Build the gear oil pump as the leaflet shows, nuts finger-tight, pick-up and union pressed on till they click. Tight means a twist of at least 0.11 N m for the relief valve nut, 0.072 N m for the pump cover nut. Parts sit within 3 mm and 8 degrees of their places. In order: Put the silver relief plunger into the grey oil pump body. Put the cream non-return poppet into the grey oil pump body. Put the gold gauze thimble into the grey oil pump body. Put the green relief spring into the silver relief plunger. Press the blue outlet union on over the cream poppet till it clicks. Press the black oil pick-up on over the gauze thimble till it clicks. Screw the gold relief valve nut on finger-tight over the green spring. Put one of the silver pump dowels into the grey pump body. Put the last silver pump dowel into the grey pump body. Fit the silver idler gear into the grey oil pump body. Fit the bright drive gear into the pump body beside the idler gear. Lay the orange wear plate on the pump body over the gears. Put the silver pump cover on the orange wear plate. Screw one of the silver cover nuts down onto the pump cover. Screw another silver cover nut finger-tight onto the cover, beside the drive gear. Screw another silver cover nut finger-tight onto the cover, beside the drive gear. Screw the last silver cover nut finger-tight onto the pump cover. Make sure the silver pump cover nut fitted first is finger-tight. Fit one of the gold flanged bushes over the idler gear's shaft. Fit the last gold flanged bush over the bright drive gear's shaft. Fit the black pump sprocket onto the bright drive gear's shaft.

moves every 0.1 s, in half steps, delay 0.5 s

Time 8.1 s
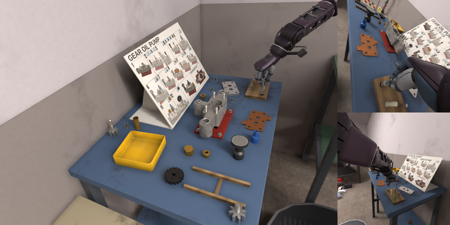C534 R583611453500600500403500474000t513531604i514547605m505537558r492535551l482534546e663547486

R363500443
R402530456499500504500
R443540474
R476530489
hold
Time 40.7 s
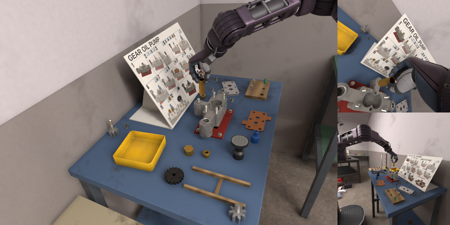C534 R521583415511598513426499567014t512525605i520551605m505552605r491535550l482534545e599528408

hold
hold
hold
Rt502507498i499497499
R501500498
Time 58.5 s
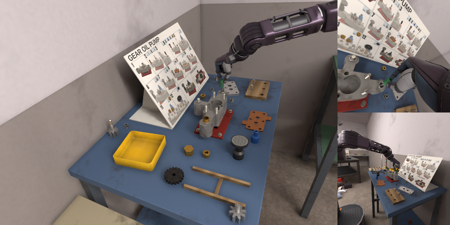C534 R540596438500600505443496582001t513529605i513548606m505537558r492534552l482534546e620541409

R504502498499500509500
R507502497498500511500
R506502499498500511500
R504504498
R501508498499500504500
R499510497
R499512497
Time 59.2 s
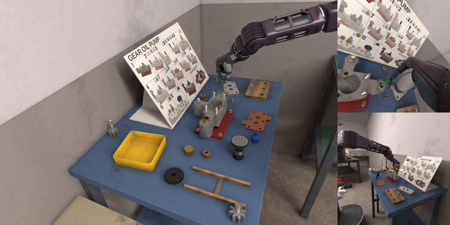C534 R540596439498600504443495582001t513529605i513548606m505537558r492534552l482534546e622542410

R499510497
R499510497
R499510497
R501512498
R501510498
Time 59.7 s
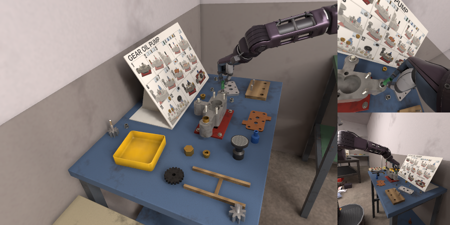C534 R541598439492600503444493582001t513529605i513548606m505537558r492534552l482534546e624543410

R501510498
R499510497
R499510497
R499510497
R502510497
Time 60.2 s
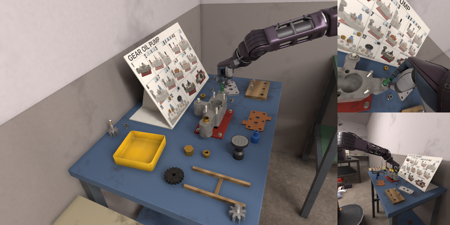C534 R541601439492600503444493582001t513529605i513548606m505537558r492534552l482534546e624544410

R501506498
hold
hold
hold
Rt501503499i500497499
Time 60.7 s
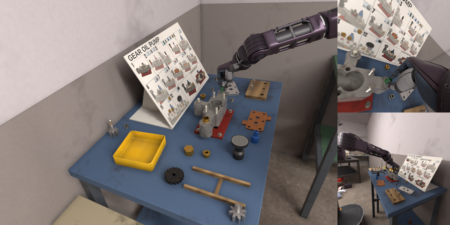C534 R541604439492600503444493582001t513529605i513548606m505537558r492534552l482534546e623545410

Rt500501500i500499500
Rt500498500i500502500
Rt500496500i500504500
Rt500493500i499508499m500500501r500500501l500500501
Rm500500502r500500502l500499502
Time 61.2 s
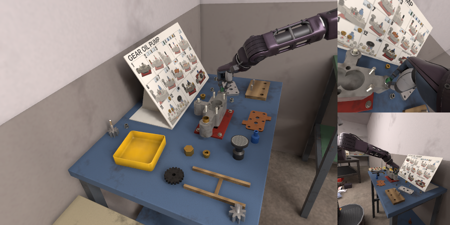C534 R541605439492600503444493582001t513529605i513548606m505537558r492534552l482534546e623545410

Rt500498500i500504500
Ri500501500m500500502r500500502l500499502
Rm500500502r500500502
Rl500500501
R502488497m500500502l500500501
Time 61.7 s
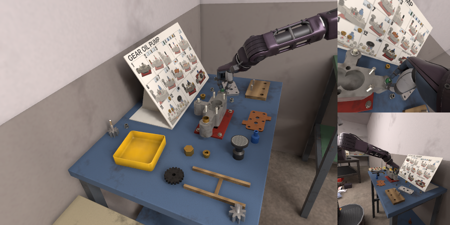C534 R541605439492600503444493582009t513524605i513554606m505537558r492534552l482534547e623545410

R502470497e506486499
R520460480501484498500e534484499
R552462450501460496500
R572474416502436494500
R570486383500420493500
R550500363500416493500
R529510358500420493500
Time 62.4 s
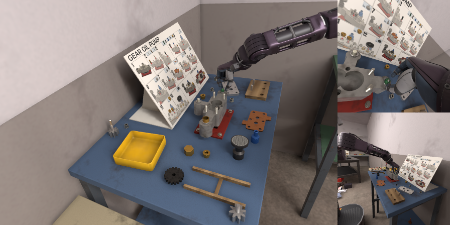C534 R541603439492600503444493582011t513523605i513556605m505537562r492534555l482533550e623544410

R514530363500426493500
R509556374499434494500
R508566397499446494500
R505552434498466496500
R502530465497482498500
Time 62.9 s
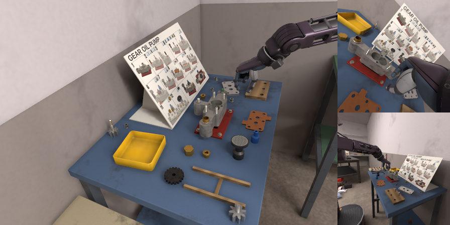C534 R555597417496600501410495543011t513523605i513556605m505537562r492534555l482533550e645546407

R501514484498494499500
hold
hold
hold
hold
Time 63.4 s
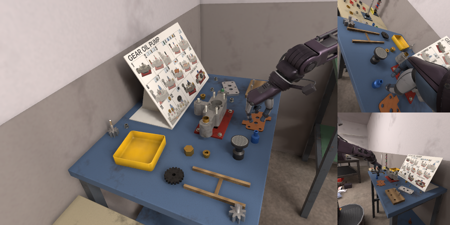C534 R558610390500600501400500492011t513523605i513556605m505537562r492534555l482533550e643548407

hold
R498500499
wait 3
Rt500499500i500501500m500500501
Rt500492501i500510502m499501510
Rt500481501i501520501m498511528
Rt500472499i504527499m498535539
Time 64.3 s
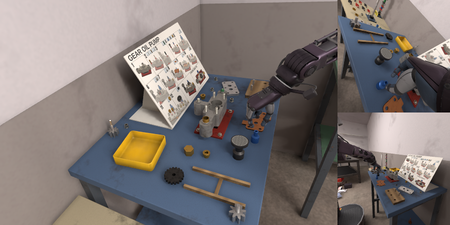C534 R558611389500600500400500491011t513523605i513556605m505537562r492534555l482533550e643548408

Rt500474497i507523497m500550531
Rm501538514
Rm502521502
Rm501509500
Rt500499500
Rt500501501i500499501m500499500
Rt500518502i500485501m500488500
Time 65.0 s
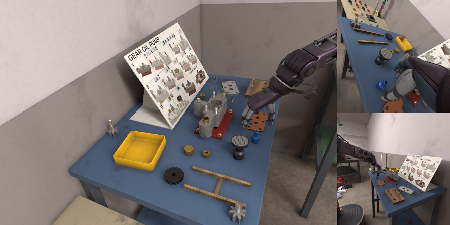C534 R558611389500600500400500491066t513497605i516584606m503567603r492534555l482533550e643548408

Rt500517501i500485501
Rm500489500
Rt500509500i500491500m500489500
Rt500507500i500495500m500488500
Rt500506500i500495500m500495500
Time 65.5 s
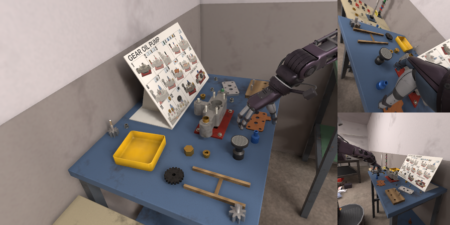C534 R558611389500600500400500491081t513489603i520589604m505589606r492534555l482533550e643548408

Ri500496500m500496500
Rt500508499m500497499
Rt500499500i500499500m500499500
Rt501509499i500495499m500495499r500500499l500500499
R498504499t500497500i500499500m501500500r500499500l501500500
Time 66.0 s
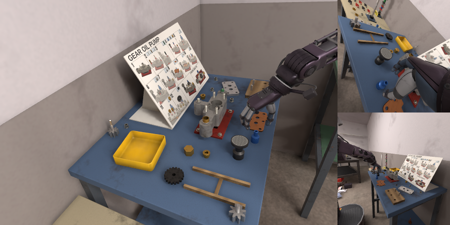C534 R558611389500600500400500491047t513510605i520570606m505570606r492534555l482533550e643548408

R497510498r500500501
R497518498i500502500m500502500r500500501l500500501
R497526498
R498532499
R499538497e488502504
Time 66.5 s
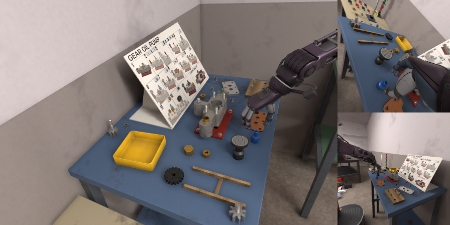C534 R558611389500600500400500491037t513515604i520565605m505565605r492534555l482533550e643548408

R499538497499500502500e486502503
R499534497e486502503
R501526498
R501516498
R499508497
